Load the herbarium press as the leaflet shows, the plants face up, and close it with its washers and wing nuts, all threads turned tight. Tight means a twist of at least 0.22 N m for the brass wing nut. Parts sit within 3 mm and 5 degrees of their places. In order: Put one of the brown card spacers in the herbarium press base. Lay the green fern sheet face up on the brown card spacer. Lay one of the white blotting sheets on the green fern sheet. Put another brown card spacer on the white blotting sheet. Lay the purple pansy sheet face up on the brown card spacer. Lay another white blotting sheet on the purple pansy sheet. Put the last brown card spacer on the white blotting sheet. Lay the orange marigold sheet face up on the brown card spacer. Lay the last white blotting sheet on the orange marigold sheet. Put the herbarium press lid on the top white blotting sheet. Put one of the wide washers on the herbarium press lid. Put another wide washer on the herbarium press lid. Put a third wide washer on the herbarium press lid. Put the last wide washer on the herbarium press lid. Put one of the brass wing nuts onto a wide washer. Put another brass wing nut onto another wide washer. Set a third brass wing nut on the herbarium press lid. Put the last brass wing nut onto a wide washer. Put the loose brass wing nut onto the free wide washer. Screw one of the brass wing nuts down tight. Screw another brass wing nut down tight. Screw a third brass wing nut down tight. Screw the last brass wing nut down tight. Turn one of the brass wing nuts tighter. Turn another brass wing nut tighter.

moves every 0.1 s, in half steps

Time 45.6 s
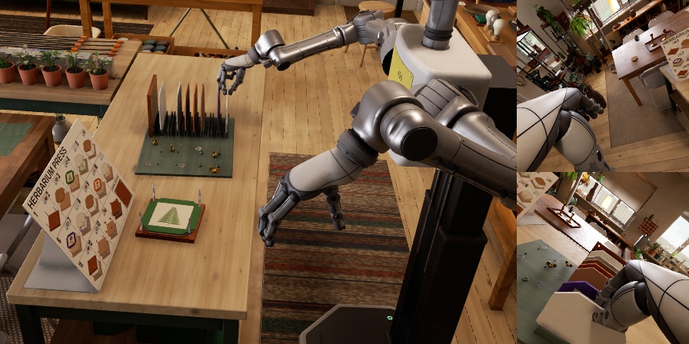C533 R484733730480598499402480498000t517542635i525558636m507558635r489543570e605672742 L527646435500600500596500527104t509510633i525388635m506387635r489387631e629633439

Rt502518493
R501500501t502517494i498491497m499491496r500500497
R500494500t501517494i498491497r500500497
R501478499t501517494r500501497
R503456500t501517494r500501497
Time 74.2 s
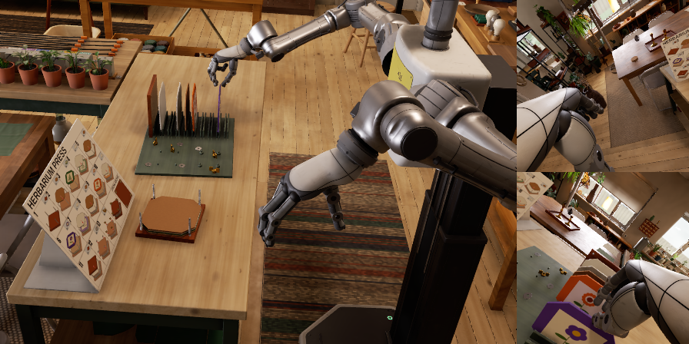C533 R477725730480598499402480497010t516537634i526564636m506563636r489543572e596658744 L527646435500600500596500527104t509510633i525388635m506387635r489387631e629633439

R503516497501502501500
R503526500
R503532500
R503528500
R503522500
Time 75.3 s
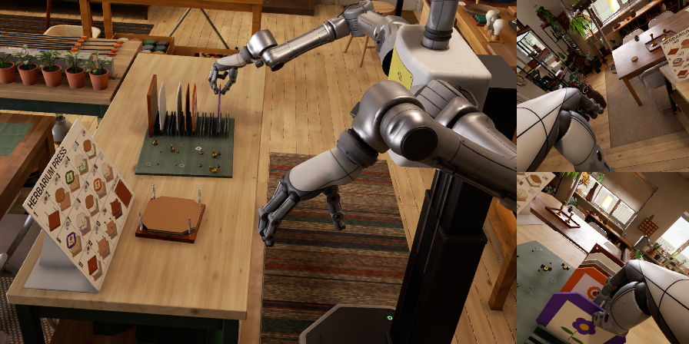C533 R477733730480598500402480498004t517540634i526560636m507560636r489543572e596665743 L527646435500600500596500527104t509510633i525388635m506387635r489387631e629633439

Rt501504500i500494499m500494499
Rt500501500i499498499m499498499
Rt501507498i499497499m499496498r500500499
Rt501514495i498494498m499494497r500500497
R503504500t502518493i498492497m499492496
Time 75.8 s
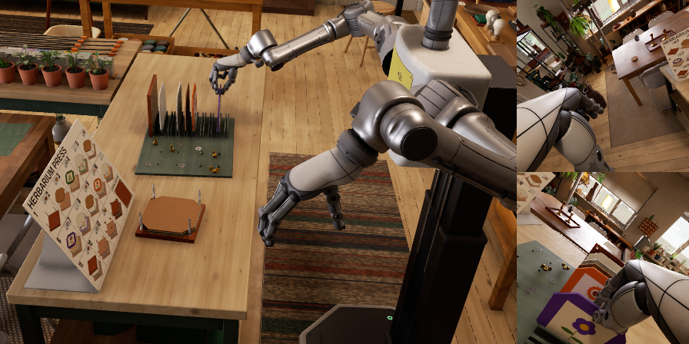C533 R477733730480598500402480498000t517542634i525558635m507558636r489543570e596665743 L527646435500600500596500527104t509510633i525388635m506387635r489387631e629633439

Rt501516494r500500497
R503496500t501516494i498491497m500491496r500500497
R501488499t501516494r500500497
R500466500t501516494r500500497
R503442500t501516494r500501497
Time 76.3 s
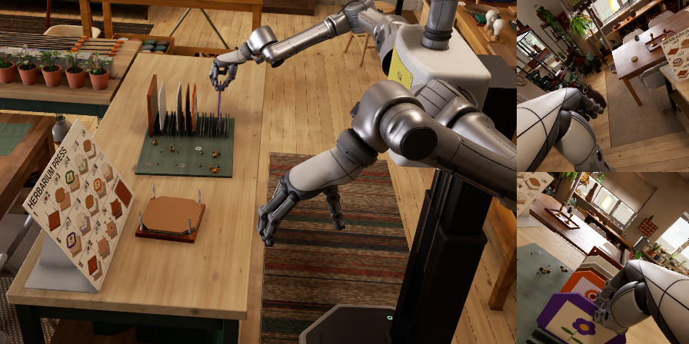C533 R477729730480598500402480498000t517542634i525557636m508557636r489543565e596663744 L527646435500600500596500527104t509510633i525388635m506387635r489387631e629633439

R503414500t501516494r500501497
R503396500t501516494r500501497
R503384497t501516494
R502380496t501516494r500501498
R486384491t501516494r500502499
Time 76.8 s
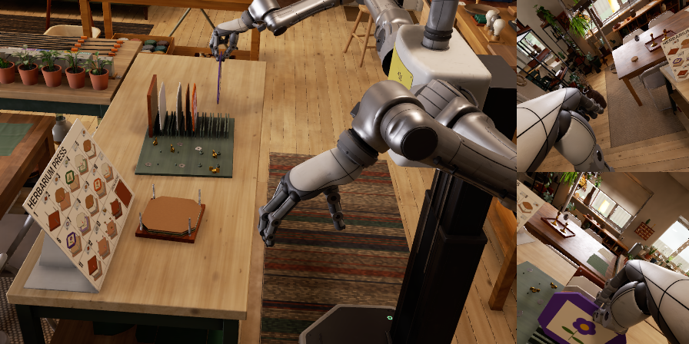C533 R477698730480598500402480498000t517542634i525557636m508557636r489545561e597637744 L527646435500600500596500527104t509510633i525388635m506387635r489387631e629633439

R466396485500502497500t501516494
R436422467499508493500t501516494i498492497
R407448448499514487500t500516494
R393472428498526477500t500516494e330588460
R395486415496536470500t500516494
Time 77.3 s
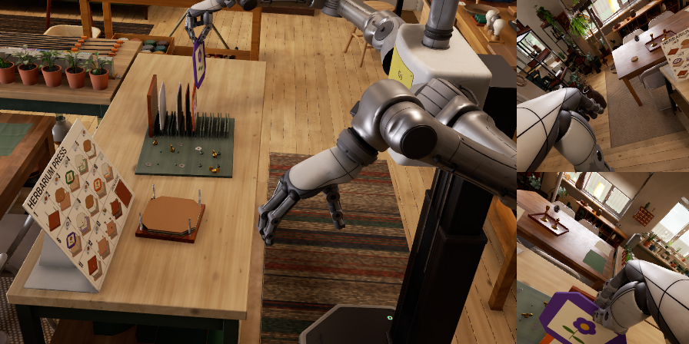C533 R455681717494600499401494513000t517542634i525557636m508557636r489546561e573649739 L526646436500600500596500527104t509510633i525388635m506387635r489387631e629633439

R405496403495542466500t500516494
R416508395492544466500t500516494
R428518389491546467500t500516494
R438530388489546469500t500516494
R448542387485544470500t500516494
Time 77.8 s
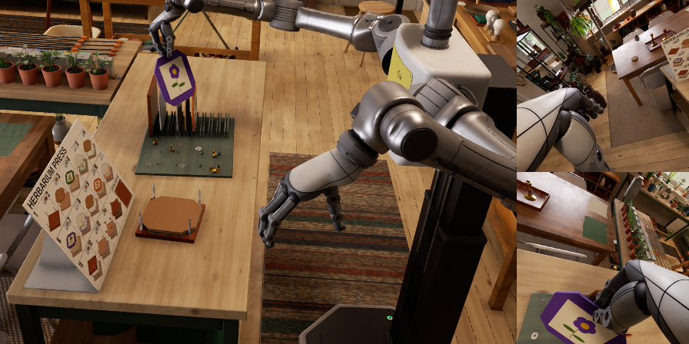C533 R435685687523596485418528550000t517542634i525557636m508557635r489546561e531654711 L527647435500600500596500527104t509510633i525388635m506387635r489387631e630633440

R456550384481544471500t500516494
R468558385478544474500t500516494
R479560388478544477500t500516494
R491564389475542480500t500516494i499492497e461516404
R504568391474542481500t500516494e476524426
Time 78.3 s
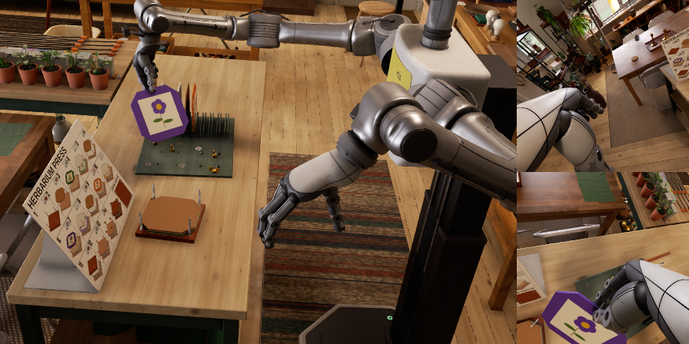C533 R429699657533584456449555566000t517542634i525557636m508557635r489546561e513657680 L527647435500600500596500527104t509510633i525388635m506387635r489387631e630633440

R515570394471544484500t500516494e490542452
R527572397469544485500t500517494i498493497e505560476
R539574405466544488500t500517494
R550572411463544491500t500517494
R564568420463542493500t500517493
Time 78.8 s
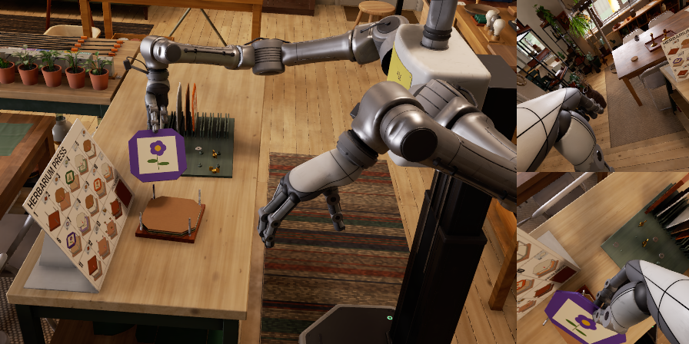C533 R436717627517561423486579560000t517542634i526557635m508557635r489546561e517678677 L527647435500600501596500527104t509510633i525388635m506387635r489387631e629633440

R574564430465540495500t500517493
R575558445472536496500t500517493
R567554461480530500500t500517493
R546558476490520501500t500517493m499493496
R524562488496510501500t500517494
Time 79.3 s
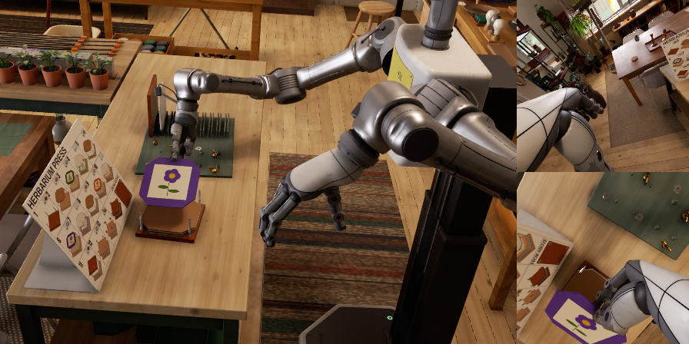C533 R452734612491543410503590543000t517541634i526557635m508556635r489546561e535704684 L527646435500600501596500527104t509510633i525388635m506387635r489387631e629633440

R511554497499504499500t499517494
R504540502t499517494e504506499
R503520503t499517494
R503504503501500501500t499517494
Rt499517493
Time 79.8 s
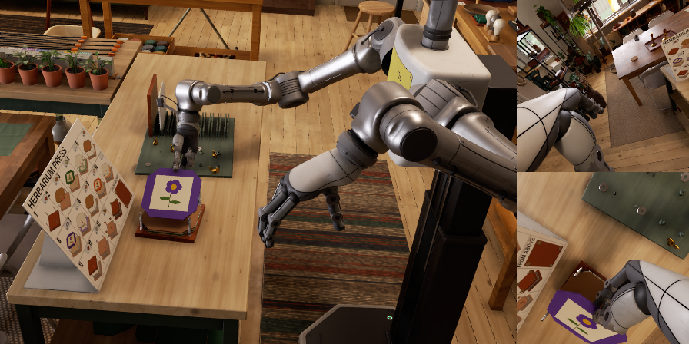C533 R453741611490544411505590543000t517541634i526557635m508556635r489546561e538707684 L527647435500600500596500527104t509510633i525388635m506387635r489387631e629633439

R503500503t499517493
Rt499517493
Rt499517493m499494497
Rt499517494
R501502504t499517494
Rt499517494
Rt499517493
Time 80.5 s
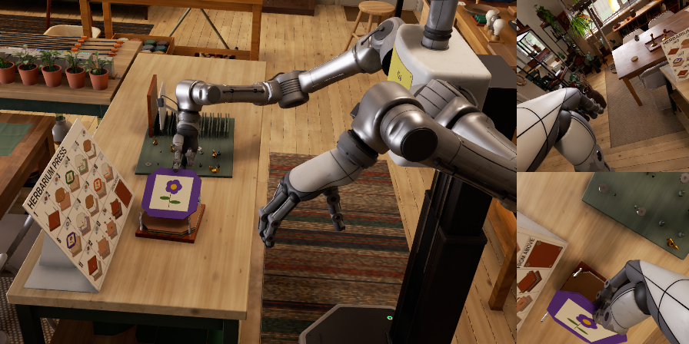C533 R453741612490544411504590544000t517541634i526557635m507556635r489546561e538707684 L527647435500600500596500527104t509510633i525388635m506387635r489387631e629633439

Rt499517493
Rt499517493
R501506501t499517494
R503518503503500500500t499517494
R501534504504500499500t499517494
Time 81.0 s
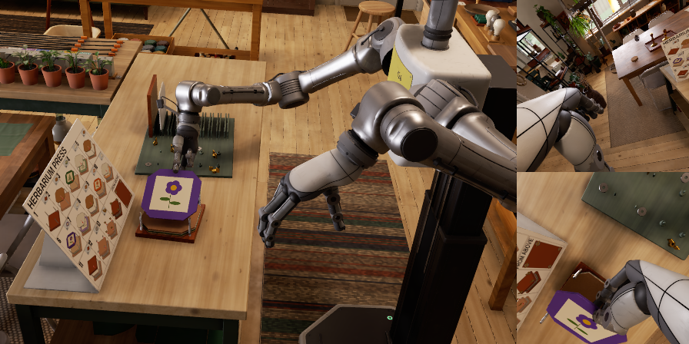C533 R453743612490545411504589545000t517541634i526557635m507556635r489546561e538708683 L527647435500600500596500527104t509510633i525388635m506387635r489387631e629633439

R501546504506500500500t499517494i499494498
R501552504508500500500t499517493
R501552504513500499500t499517493
R503546503513500499500t499517494
R503542503513500499500t499516494i498493497m499492496
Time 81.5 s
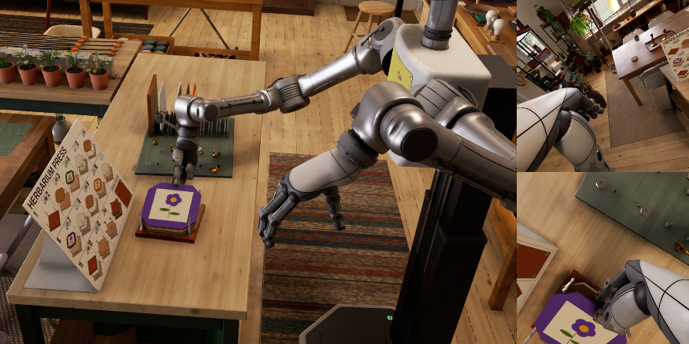C533 R453756613491552415505585552000t517542634i526558636m508558636r489546561e538710680 L527647435500600500596500527104t509510633i525388635m506387635r489387631e629633439

R501532504510500499500t498516494
R501520504t498515494
Rt498515495m498491496
R503504503t498515495
Rt498515495
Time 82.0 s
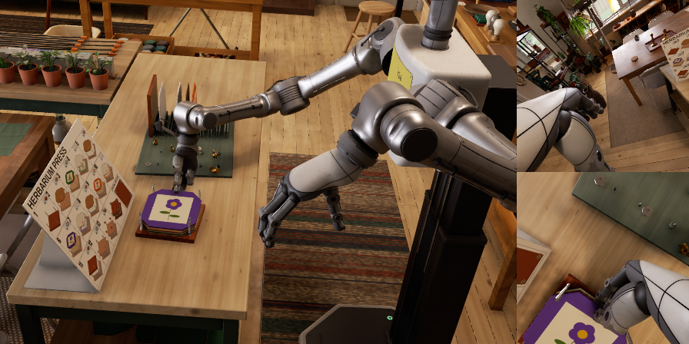C533 R453761613492556418506583556000t517543634i526559636m507559636r489546561e538710678 L527647435500600500596500527104t509510633i525388635m506387635r489387631e629633439

Rt498515494
Rt498515494i498491497
R501500504t499508498i499495499m500495498
R503500506t500500501i499500500m500499500
R505502509t500499500i500501500m500501500
R507502513
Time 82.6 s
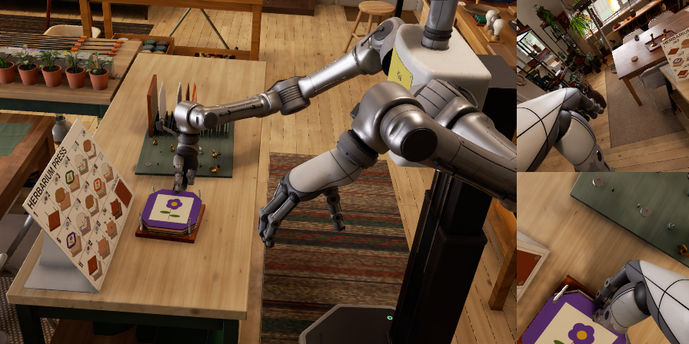C533 R453761614492556418506583556003t517541634i527560636m507560637r489546561e538710679 L527647435500600501596500527104t509510633i525388635m506387635r489387631e629633439

R505504517t500500499i500500499m500501499
R505506517t500500499i500501499
R504506513t500498500i500503500m500503500
R501504507i500504500m500503500r500499502
R501504501503502500500i499502500m500503499r500499505
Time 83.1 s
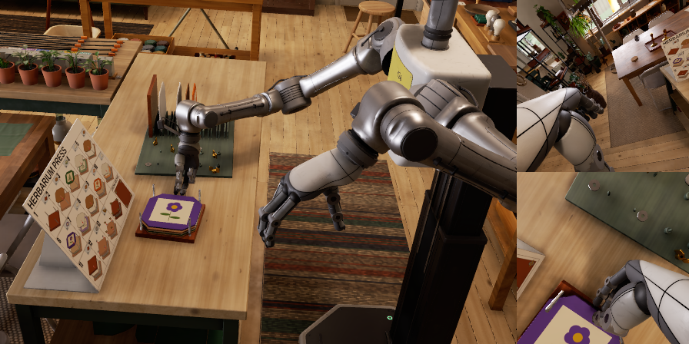C533 R454762617491556418506583556008t517539634i526563636m507563636r489546562e539711680 L527646435500600500596500527104t509510633i525388635m506387635r489387631e629633439

R502502496m500501499r500497507
R500502489500500500500r500498507
R500502486t500499500r500499505
R502500487r500500503
hold
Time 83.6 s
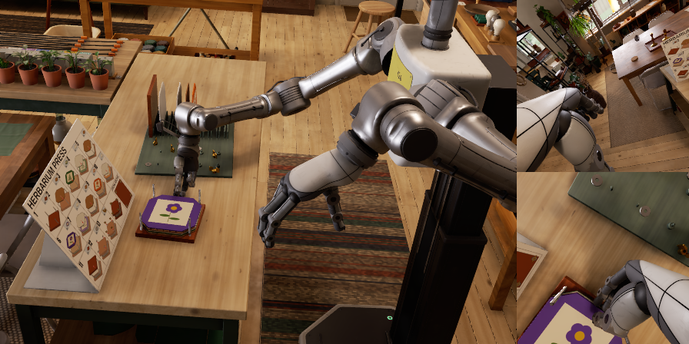C533 R454762614491557418506582557009t517538634i526563636m507564635r489543571e538711678 L527647435500600501596500527104t509510633i525388635m506387635r489387631e629633439

R501494501
R503488511
R502474517
R504456516
R503450511e490478518
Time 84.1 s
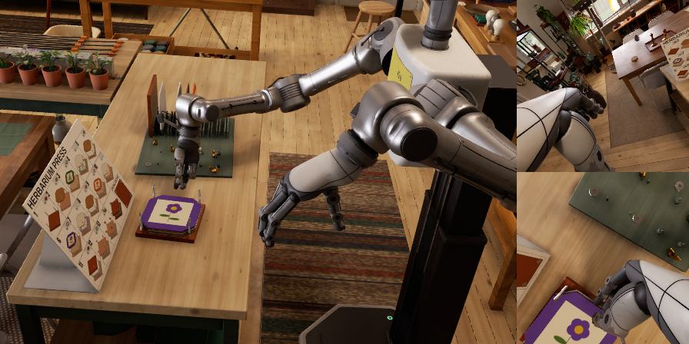C533 R454755617491557418506582557009t517538634i526563636m507564635r489543571e538709681 L527646435500600500596500527104t509510633i525388635m506387635r489387631e629633439

R501458507e490480515
R501474504
R501490504
hold
hold
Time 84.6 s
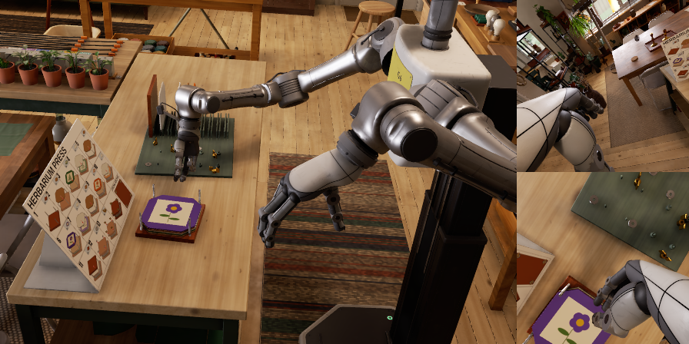C533 R454750617491557418506582557009t517538634i526563636m507564635r489543571e537707684 L527647435500600501596500527104t509510633i525388635m506387635r489387631e629633439

R500482514506490500500
R495460530514478500500
R492438549523466501500
R488428569528458501500
R487426585531454504500
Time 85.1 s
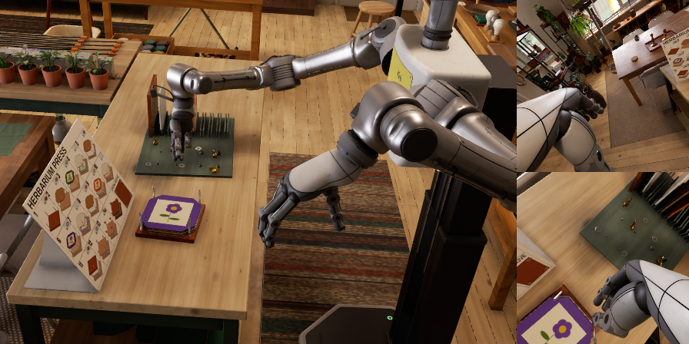C533 R452736630512571431487570570010t517538634i526563636m507564635r489543571e530695687 L527647435500600500596500527104t509510633i525388635m506387635r489387631e629633439

R485430597530454508500
R486438607529454511500
R487444614528454512500e497434547
R487452617528454515500e509440553
R487460620526456516500e518450554
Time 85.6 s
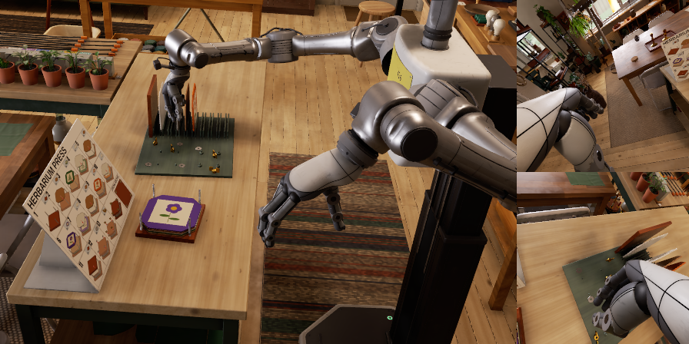C533 R448721662526589462449546572010t517538634i526563636m507564635r489543571e529677700 L527646435500600500596500527104t509510633i525388635m506387635r489387631e629633440

R488468621524456519500e528460559
R491474624522456520500e539468562
R493482626521456525500e547474563
R491486624518454527500
R494492622515454527500
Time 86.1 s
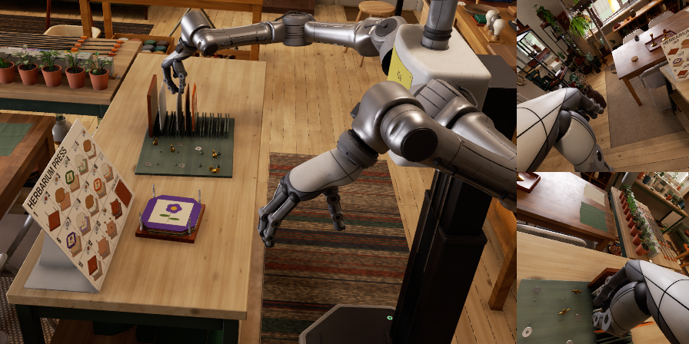C533 R444715697516598490415519549010t517538634i526563636m507564635r489543571e541669718 L527646435500600501596500527104t509510633i525388635m506387635r489387631e629633439

R494496616513456529500
R494504607512456530500
R496508598509456533500
R498514585505458531500
R500520572502462528500e547494527
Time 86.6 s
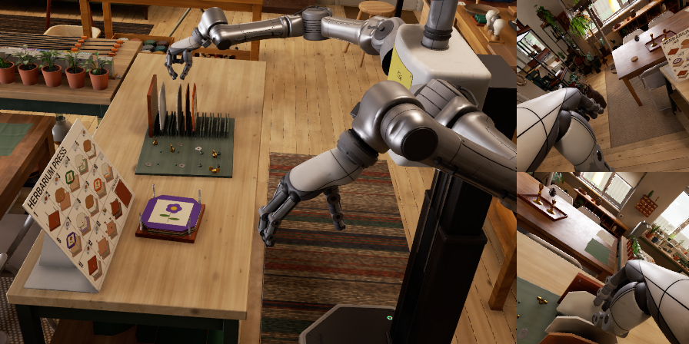C533 R441717724491600501401491510009t517538634i526563636m507564635r489543571e558668731 L527646435500600501596500527104t509510633i525388635m506387635r489387631e629633439

R502530551501472524500
R502538531501482518500
R502538514498490510500
R501532504
R501518499
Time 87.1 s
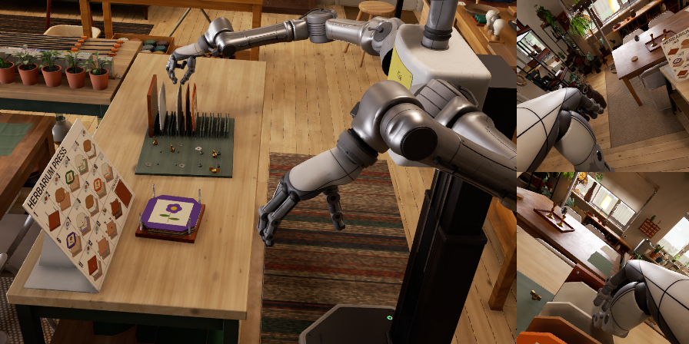C533 R441725730480598499402480498010t517538634i526563636m507564635r489543571e563670733 L527646435500600500596500527104t509510633i525388635m506387635r489387631e629633439

hold
hold
hold
hold
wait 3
R503508497
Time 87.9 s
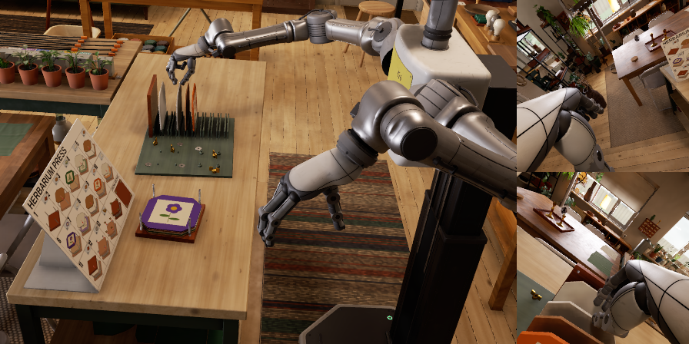C533 R441725729480598499402480498009t517538634i526563636m507564635r489543571e563670732 L527646435500600500596500527104t509510633i525388635m506387635r489387631e629633439

R503516497
R501526499501498501500
R500530500
R500528500
R503520500
